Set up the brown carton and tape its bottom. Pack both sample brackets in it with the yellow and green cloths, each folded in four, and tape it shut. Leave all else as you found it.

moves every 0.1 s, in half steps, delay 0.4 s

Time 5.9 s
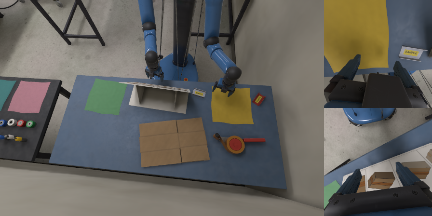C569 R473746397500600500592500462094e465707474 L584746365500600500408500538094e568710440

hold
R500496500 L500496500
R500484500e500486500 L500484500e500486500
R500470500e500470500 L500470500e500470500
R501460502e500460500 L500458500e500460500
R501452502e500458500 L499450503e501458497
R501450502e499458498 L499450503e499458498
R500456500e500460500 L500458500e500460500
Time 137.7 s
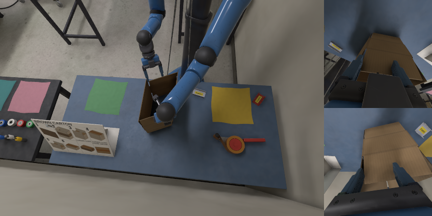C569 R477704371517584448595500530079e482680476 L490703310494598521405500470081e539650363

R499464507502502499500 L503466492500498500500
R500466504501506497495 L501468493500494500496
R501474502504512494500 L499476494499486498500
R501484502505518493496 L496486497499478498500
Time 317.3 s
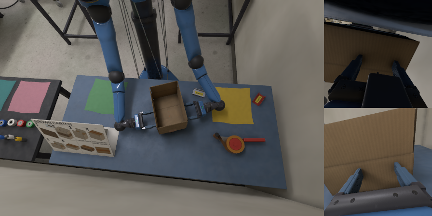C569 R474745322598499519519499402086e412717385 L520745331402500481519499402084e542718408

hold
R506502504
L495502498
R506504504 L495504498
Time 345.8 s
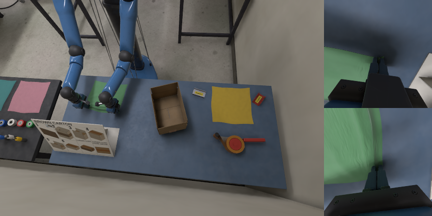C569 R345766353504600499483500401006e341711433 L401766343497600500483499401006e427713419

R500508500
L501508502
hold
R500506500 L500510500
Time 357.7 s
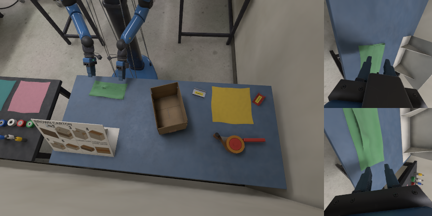C569 R355746405491569428489428432036e328681517 L412746396485569429489427432036e462679501

R499516480530502496500 L496514484531500496500
R499516480530500498497 L496514484531500496497
R497514481530500498500 L496514484530500494500
R497514481530500498497 L498514483530500494497
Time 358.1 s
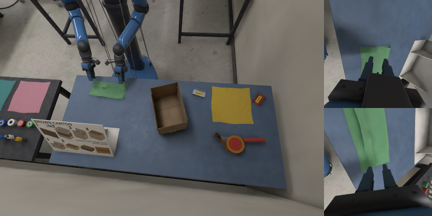C569 R354750400493584447486446417023e334684508 L411750392489584447486446417023e455683493

R500516482530500498500 L498514483530498494500
R500516482530502496500 L496516484530498494500
R499520485530502496500 L496518487529500495500
R498522487528500497497 L499522489527500496497
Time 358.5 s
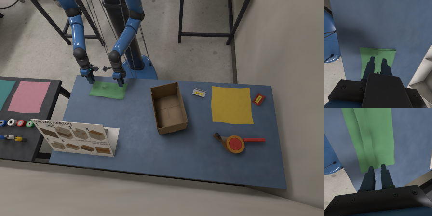C569 R353753396495595468484467407017e339685494 L410754388493595468483468407017e447685480

R498522492523500497500 L501524493525500496500
R499524494519500497500 L500522496519500497500
R498520496513500498500 L499520498513500498500
R500514500506500499500 L499516498506500499500
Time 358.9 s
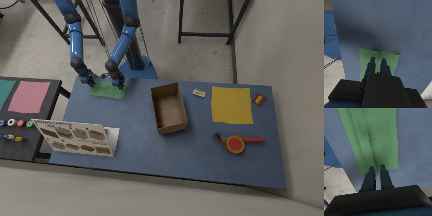C569 R353758392498600490483490402014e342683477 L409758385498600490483490402014e441684465

R500510500 L499510498
R500506500 L501506502
R500502500
hold
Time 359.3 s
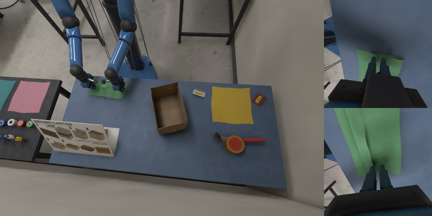C569 R353763391500600503483503401014e343680465 L409763384501600504483504402014e437682454

hold
R501500502
R502502504 L500500500
R501502506502502499500 L501502502
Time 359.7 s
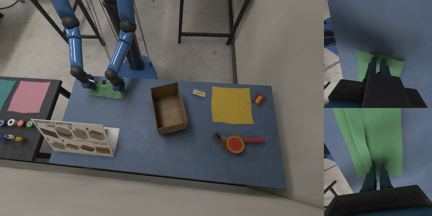C569 R353764391500600503483503401014e343680464 L409764384501600504483504402014e436682453

R500502504
R499504503500500500507 L501500502500500500507
R501504502 L499500503
R501504506498500501512 L500502504498500501512
R501504506 L501500506
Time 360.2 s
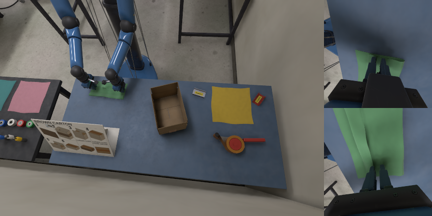C569 R353764392501600504483504402014e343680464 L409764384501600504483504402014e436682453

R501502506499500498505 L501500506500500500512
R502502508 L501500506
R501504506500500500505 L500502504498500501505
R501502506 L500502504
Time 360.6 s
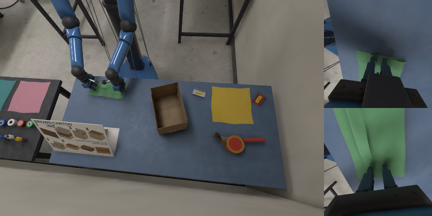C569 R353765392500600503483503402026e343680465 L409765384500600503483503402026e437682453

R500502509498500501506 L501504506500500500505
L501504506
R501504506500500500503 L501504506
R502504508 L502504508498500501500
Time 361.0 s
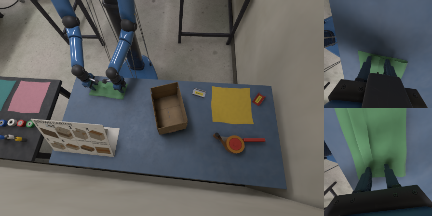C569 R354766393501600503483503402036e343681466 L409765386500600502483502402036e437682455

R500502509 L502506508
hold
L500504504502500499503
hold
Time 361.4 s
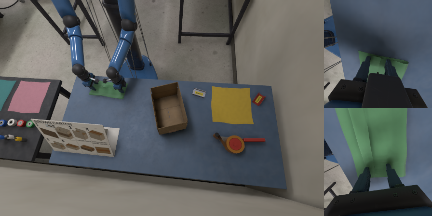C569 R354766394500600502483502402044e343681468 L409766387500600502483502401042e437683456

hold
hold
L500506500
hold
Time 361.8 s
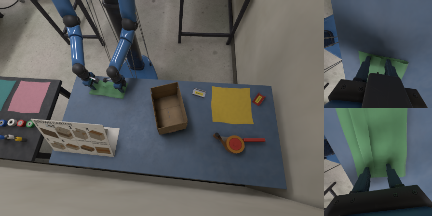C569 R354766395500600502483502402044e342681469 L410766387500600501483501401042e438683457

hold
R500498500 L500500500
R501494497 L499496498
R500486496 L500488496
R498478492500500500497 L500478491500500500497
R497480486 L497478481
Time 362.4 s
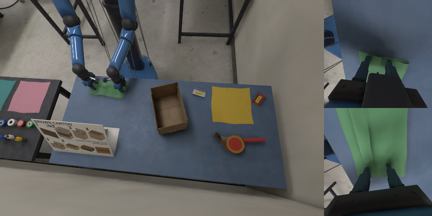C569 R354766395500600502483502402044e342681469 L410766388500600501483501401045e438683458

R496482475 L495484471502502499500
R493488468502502499500 L494490461504502500500
R493496463 L492494453504502500500
R493500463502502499500 L492498453
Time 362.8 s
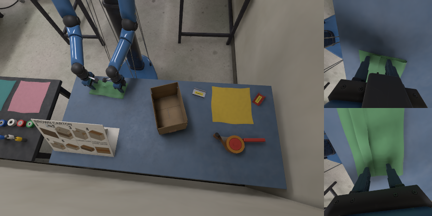C569 R354763395500600502483502402044e342682469 L409763386500600501483501401045e438683457

R493504468 L494504461502500499500
R497510477502500499500 L496510473
R500514487 L498514483
R499514494 L500514491
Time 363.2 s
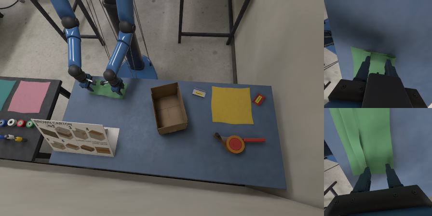C569 R352760388501600503482503402041e343679463 L408761378500600504482504402042e435680448

R498514496 L501514497
R499512498 L500512500
R500508500 L500508500
hold
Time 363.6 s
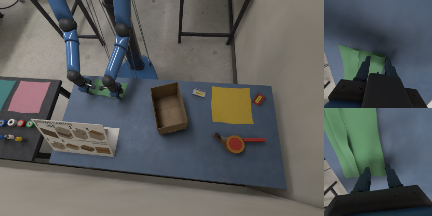C569 R351762382501600504481505402041e343676455 L407763372501600505482505402042e432676439

hold
hold
hold
R500500500500500500487 L499500503500502500486
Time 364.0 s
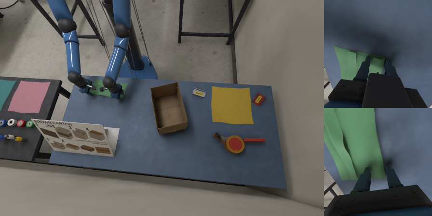C569 R351765382501600504481505402041e343675453 L407766371501600505482505402042e431676438

hold
L500500500
hold
hold
hold
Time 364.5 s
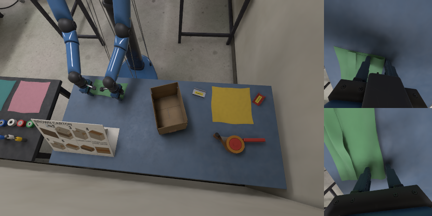C569 R351765382501600504481504402041e343675453 L407766371501600505481505402042e431676438

L500502500
R500502500 L500504500
hold
hold
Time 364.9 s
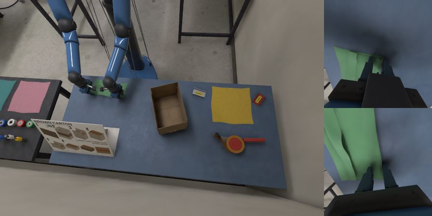C569 R351765382501600504481504402028e343675453 L407766371501600505481505402028e431676438

R501502502
L500504500
R500502500
hold
R500502500
L500502500
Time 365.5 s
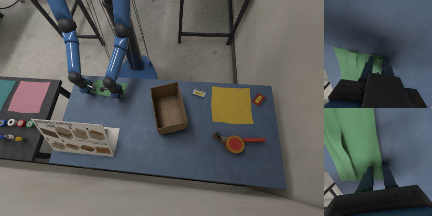C569 R351766382501600504481504402028e343675452 L407766371501600505481505402028e431675437

R500504500
L500504500
R500502500
hold
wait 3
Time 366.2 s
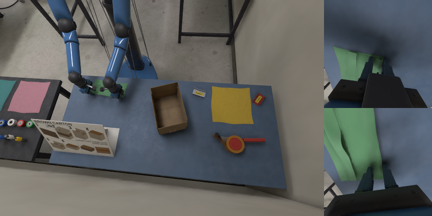C569 R351766382501600504481504402028e343675452 L407766371501600505481505402028e431675437

hold
hold
hold
hold
L500502500
hold
L500504500
hold
hold
R500504500
hold
R500502500
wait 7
R500504500
hold
R500502500
hold
hold
hold
hold
hold
R500504500500500500490 L500504500500500500490
R500504500500500500490 L500504500500500500490
R500502500500500500490 L500504500500500500490
hold
L501504502500500500496
R501504502500500500496
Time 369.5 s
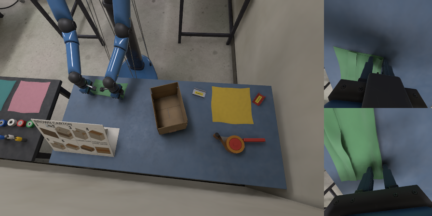C569 R351766382501600504481504402028e343675452 L407766371501600505481505402028e431675437

hold
R501502502500500500497 L501504502
R501502502502500499493 L501504502500500500492
R500502500502500499494 L501504502500500500492
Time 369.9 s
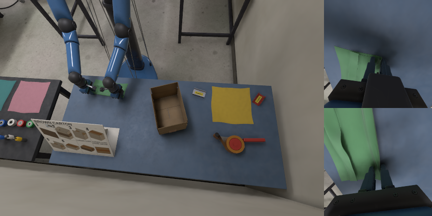C569 R351766382501600504481504402018e343675452 L407766371501600505481505402019e431675437

hold
R498504501 L501506502
hold
L501504502
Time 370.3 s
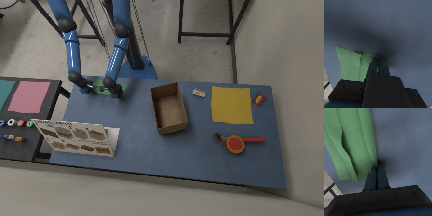C569 R351766382501600504481504402007e343675452 L406766371501600505481505402011e431675437

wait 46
R499500503 L501502502
R499496503 L502498504
R499488503 L502492504
R502480504499500503500 L501484506
R502474508499500503495 L502476508500498500495
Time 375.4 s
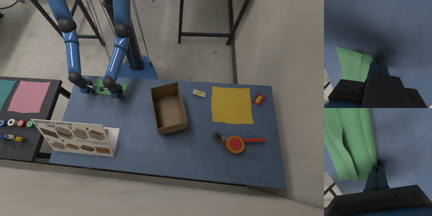C569 R351766382501600504481504402004e343675452 L406765371501600504481505402008e431676437

R502468513 L501470511
R503464514 L502464517
R504462518 L503462519
R504460521 L504462522
